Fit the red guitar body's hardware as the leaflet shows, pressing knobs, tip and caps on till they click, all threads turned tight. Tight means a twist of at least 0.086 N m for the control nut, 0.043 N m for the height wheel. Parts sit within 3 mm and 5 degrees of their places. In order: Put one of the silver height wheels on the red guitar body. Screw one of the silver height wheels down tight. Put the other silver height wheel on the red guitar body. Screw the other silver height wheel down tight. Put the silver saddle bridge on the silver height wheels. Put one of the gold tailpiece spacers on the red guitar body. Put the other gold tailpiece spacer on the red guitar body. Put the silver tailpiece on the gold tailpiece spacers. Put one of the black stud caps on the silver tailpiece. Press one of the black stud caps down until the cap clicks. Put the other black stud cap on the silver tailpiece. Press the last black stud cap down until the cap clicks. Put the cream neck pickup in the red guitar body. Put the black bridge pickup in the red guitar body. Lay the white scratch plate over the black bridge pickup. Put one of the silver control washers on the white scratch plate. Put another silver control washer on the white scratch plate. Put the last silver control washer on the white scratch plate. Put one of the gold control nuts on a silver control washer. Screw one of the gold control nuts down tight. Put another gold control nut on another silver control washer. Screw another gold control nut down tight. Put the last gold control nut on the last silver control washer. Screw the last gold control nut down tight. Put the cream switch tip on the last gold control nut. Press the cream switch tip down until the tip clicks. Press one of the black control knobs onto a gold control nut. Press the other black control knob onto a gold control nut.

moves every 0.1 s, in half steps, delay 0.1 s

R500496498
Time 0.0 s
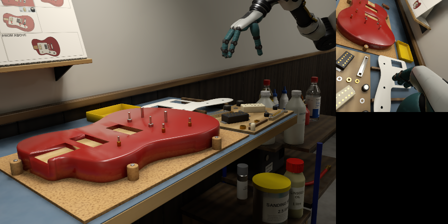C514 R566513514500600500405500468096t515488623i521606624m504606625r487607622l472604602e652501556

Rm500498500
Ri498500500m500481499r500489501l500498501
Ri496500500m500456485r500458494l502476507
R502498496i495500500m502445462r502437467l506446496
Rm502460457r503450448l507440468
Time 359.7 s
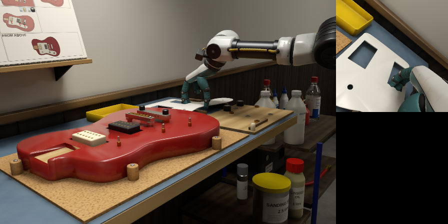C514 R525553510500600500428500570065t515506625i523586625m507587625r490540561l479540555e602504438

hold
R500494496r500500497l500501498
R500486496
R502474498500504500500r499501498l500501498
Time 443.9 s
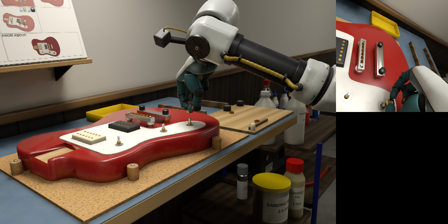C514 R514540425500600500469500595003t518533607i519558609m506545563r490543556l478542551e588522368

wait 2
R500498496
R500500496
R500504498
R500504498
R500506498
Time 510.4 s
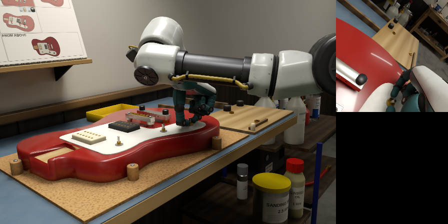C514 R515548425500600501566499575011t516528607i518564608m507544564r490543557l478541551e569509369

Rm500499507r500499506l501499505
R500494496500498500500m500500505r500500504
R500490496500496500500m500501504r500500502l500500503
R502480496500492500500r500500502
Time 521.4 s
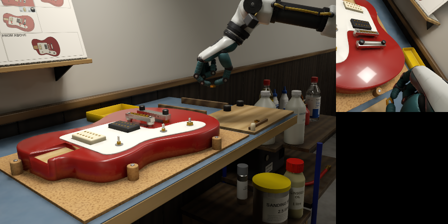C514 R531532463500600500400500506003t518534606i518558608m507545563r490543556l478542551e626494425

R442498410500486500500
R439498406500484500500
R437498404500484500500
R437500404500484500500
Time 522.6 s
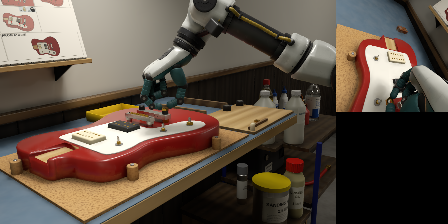C514 R499537416500600500403500477003t518534606i518558608m507545563r490543556l478542551e588515388

R497514492
R500508496
hold
hold
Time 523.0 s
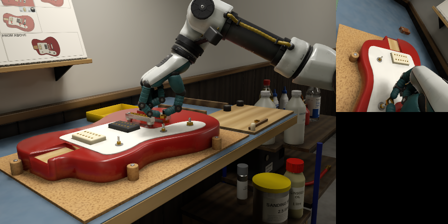C514 R498540415500600500403500477003t518534606i518558608m507545563r490543556l478542551e588516387

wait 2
R502500498
R502502500
R502504500
R502504500
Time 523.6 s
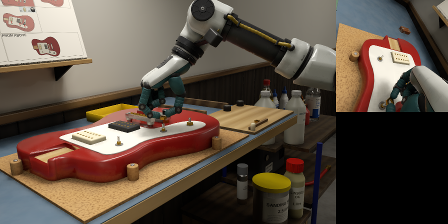C514 R498541415500600500403500477003t518534606i518558608m507545563r490543556l478542551e588516387

R502506498
R500508498
R500508496
R500508496
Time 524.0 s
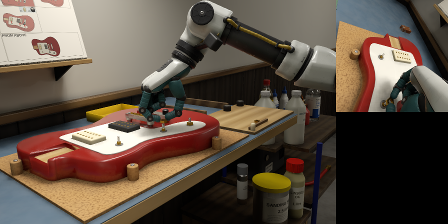C514 R498543415500600500403500477003t518534606i518558608m507545563r490543556l478542551e588516387

R502506498
R502506498
R502508498
R502508496
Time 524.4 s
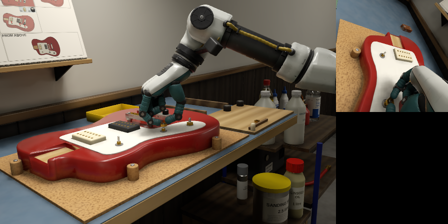C514 R498545415500600500403500477003t518534606i518558608m507545563r490543556l478542551e589516387

R500508496
R500506496
hold
R502496498
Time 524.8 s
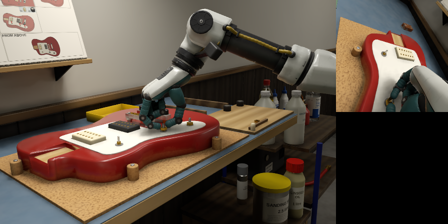C514 R498546415499600500403500477003t517534606i518558608m507545563r490543556l478542551e589517386

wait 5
Rt500504498i501496498
Rt500501500i500499500
Rt500498500i500502500
Rt500495501i499504500
Rt500495500i499507500m500499502r500499502l500499501
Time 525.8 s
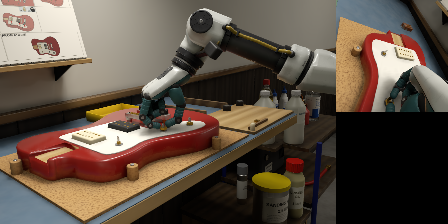C514 R498546415500600500403500477004t518533606i518559608m507545563r490543556l478542551e589517387

R500496496t500497500m500499506r500499504l500498504
Ri500503499m500500507r500498507l500499503
Rm500500506r500499506l501499505
R500498496m500500506
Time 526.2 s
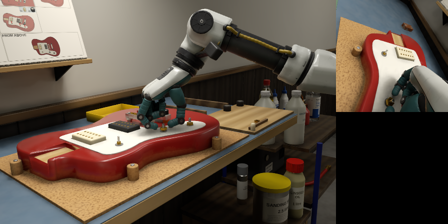C514 R498546415500600500403500477011t517529607i518565608m507544569r490540561l478540554e589517386

R500502496r500500502l500500503
R502504496r500500502l500500502
Rr500500502l500500502
hold
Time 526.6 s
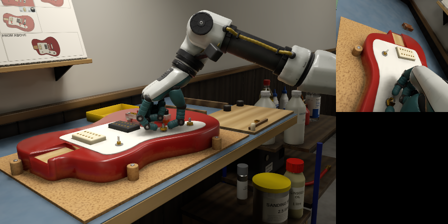C514 R498547415500600500403500477011t518529607i518565608m507544574r490540565l478540558e589517386

Rr500500501
Rl501499501
Rt500505500i500496500
Ri500495500
hold
Rt500499500i501495500
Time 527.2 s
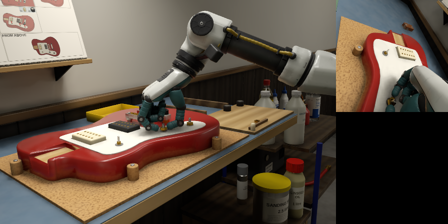C514 R498547415500600500403500477005t518532607i518561608m507544574r490540566l479539560e589517386

Rt500497499i501495500
Ri501495500
Rt500501499i500499499l500500499
Rt500505499i500498498m500500497r500500497l500500498
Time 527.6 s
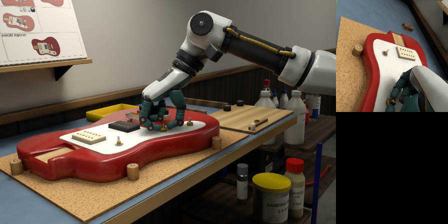C514 R498547415500600500403500477005t517530606i519557608m507544574r490540566l479539560e589517386

Ri500497497l501500497
Rt501505499i501496498m500500497r500500497
Ri501495498m500500497r500500497l501500497
Rm500500497r500500497
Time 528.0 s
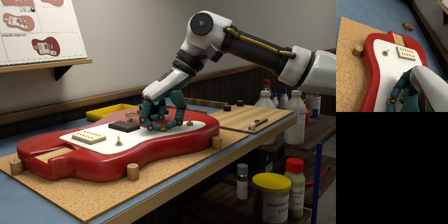C514 R498547415500600500403500477003t518533606i518558608m507544571r490540563l480539557e589517386

Ri501494497m500500497r500500497l500500498
Rm500500497r500500497l500500498
hold
Rt500503498i501495497m500500497r500501497l500501498
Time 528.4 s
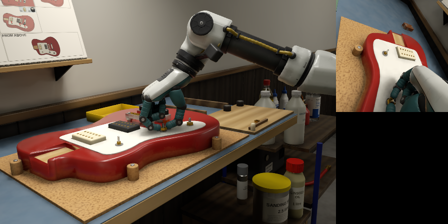C514 R498547415500600500403500477003t518534606i519558608m507544565r491540558l479539553e589517386

hold
hold
Rm500501498r499501499l500501499
hold
hold
Rr500502499l500501499
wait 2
Ri500498499m500500501r500499501l500499501
Rt500499500i500504500m500500502r500499502l500499502
Rt500498500i501505500m500500503r500499503l501499503
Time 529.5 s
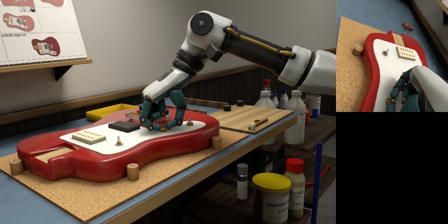C514 R499547415500600500403500477003t518534606i518559608m507545564r490542557l478541552e589517386

Rt496498500i504503500r500499503
Rt492500500i507500500m500500502l501500502
Rt490501500i509497500m500500502r500500502
Rt493502500i506496500l500500501
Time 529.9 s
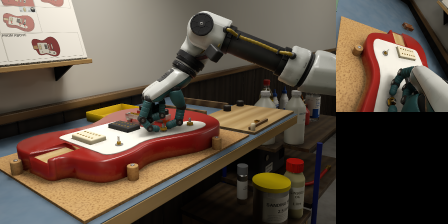C514 R498548415500600500403500477006t512532606i524562608m507545566r490541560l479540554e589517386

Rt498504500i502495500m500500502r500500501
Rt503506499i497493498l500500501
Rt505508498i495492497
Rt506506499r500500501
